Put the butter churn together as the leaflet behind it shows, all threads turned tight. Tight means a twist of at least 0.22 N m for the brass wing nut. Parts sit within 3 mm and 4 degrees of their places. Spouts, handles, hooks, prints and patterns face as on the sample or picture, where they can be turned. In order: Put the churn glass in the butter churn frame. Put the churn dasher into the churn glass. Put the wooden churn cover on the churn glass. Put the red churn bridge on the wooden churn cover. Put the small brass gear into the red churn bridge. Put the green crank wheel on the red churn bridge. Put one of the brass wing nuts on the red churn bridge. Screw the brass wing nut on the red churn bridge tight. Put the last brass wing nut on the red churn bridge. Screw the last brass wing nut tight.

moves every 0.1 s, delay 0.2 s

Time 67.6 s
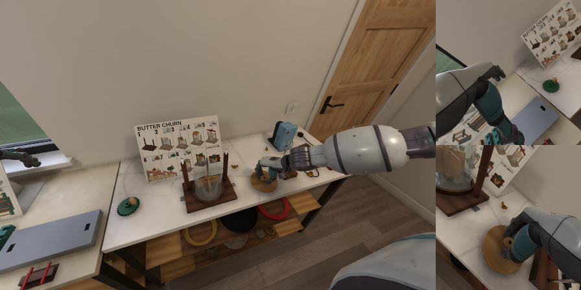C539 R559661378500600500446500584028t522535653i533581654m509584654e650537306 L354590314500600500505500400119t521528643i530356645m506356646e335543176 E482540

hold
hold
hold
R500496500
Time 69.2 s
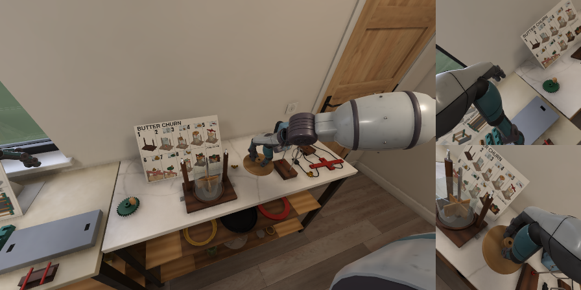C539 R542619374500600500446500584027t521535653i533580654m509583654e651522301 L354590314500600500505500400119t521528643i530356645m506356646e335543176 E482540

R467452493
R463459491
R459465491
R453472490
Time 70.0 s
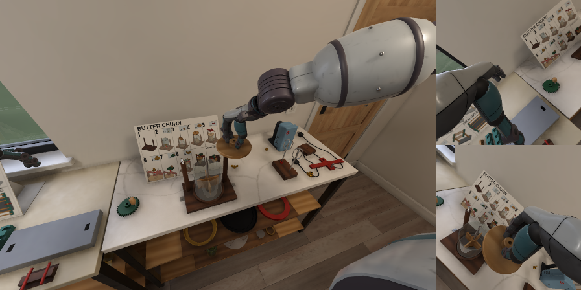C539 R509591367500600500445500584027t521535653i533580654m509583654e628494316 L354590314500600500506500400119t521528643i530356645m506356646e335543176 E482540

R459509491i499489497m499489496
R469511493
R478511495
R487510497
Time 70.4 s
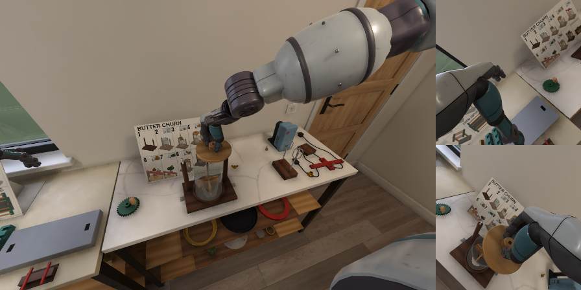C539 R492594363501600500445500584027t521535653i534580654m509583654e610488327 L354590314500600500505500400119t521528643i530356645m506356646e336543176 E482540

R494508499
hold
R500501500
hold
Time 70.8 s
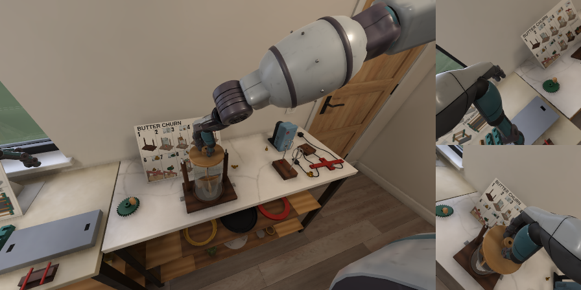C539 R488597362500600500445500584026t521535653i534580654m508583654e605489330 L354590314500600500505500400119t521528643i530356645m506356646e335543176 E482540

hold
R500500500
R500501501
R499503502
R499505503
R499506502
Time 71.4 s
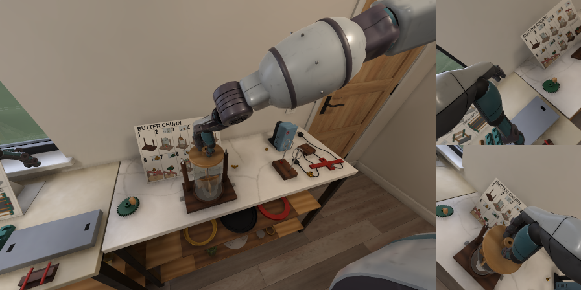C539 R488598362500600500445500584026t521535653i534580654m508583654e605490331 L354590314500600500505500400119t521528643i530356645m506356646e335543176 E482540

R499507501
R499507501
R500507501
R501505500
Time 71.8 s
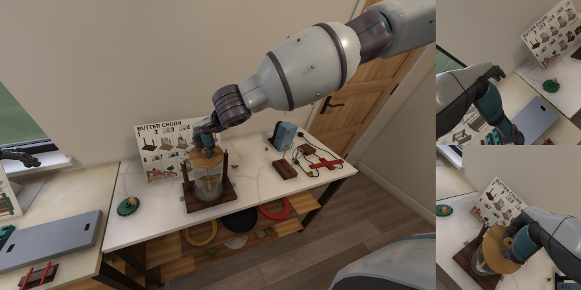C539 R487601363500600500445500584026t521535653i534580654m508583654e604491332 L354590314500600500505500400119t521528643i530356645m506356646e335543176 E482540

R501503499
R500501499
hold
hold
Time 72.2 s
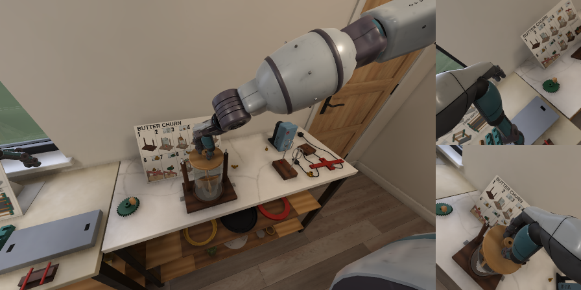C539 R488602363500600500445500584026t521535653i534580654m508583654e604492333 L354590314500600500505500400119t521528643i530356645m506356646e335543176 E482540

hold
R500503500
R500508500
R500516500
R500522501
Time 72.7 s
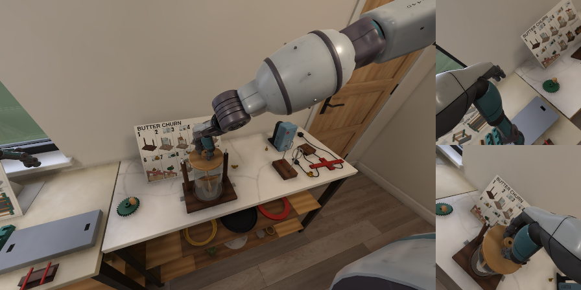C539 R487604363500600500445500584026t521535653i534580654m508583654e603493334 L354590314500600500505500400119t521528643i530356645m506356646e335543176 E482540

R500526501
R501526500
R501522500
R500518500
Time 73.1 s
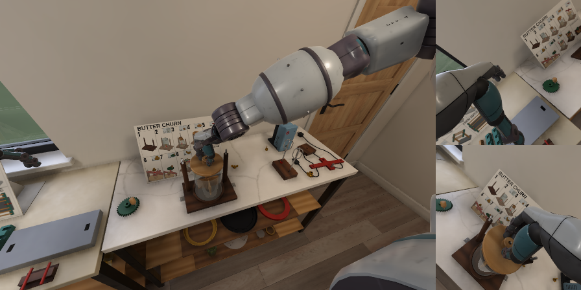C539 R488614363500600500445500584026t521535653i534580654m508583654e601499337 L354590314500600500505500400119t521528643i530356645m506356646e335543176 E482540

R500512500
R500509499
R500505500
R500503500
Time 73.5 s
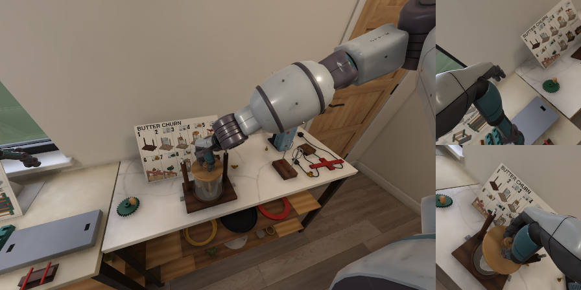C539 R488620363500600500445500584026t521534653i534580654m508583654e600504340 L354590314500600500505500400119t521528643i530356645m506356646e335543176 E482540

R500502500
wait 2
R500500500
R500499500t502516496i498492498m500492497
Rt501505499i499497499m500497499
